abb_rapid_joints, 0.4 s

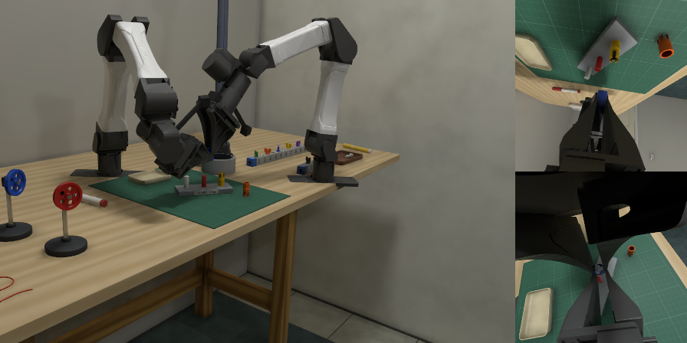R joints 29 19 110 68 43 70, 226 -32 901, -52 55 -65, 74 68 -2, 15. L joints 68 -7 119 29 102 17, 215 -21 912, 42 -48 -77, 73 68 -2, 15. Camera 1384 -18 1186, -96 9 -27, 8 100 5
T_ROB_R: MoveAbsJ [29.1,18.9,109.5,67.9,42.9,69.9], vmax, fine, tool0;
T_ROB_R: g_MoveTo 15.1;
T_ROB_L: MoveAbsJ [67.9,-6.7,119.2,29.3,102.2,17.2], vmax, fine, tool0;
T_ROB_L: g_MoveTo 15.1;

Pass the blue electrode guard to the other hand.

T_ROB_R: g_MoveTo 31.6;
T_ROB_L: g_MoveTo 12.9;
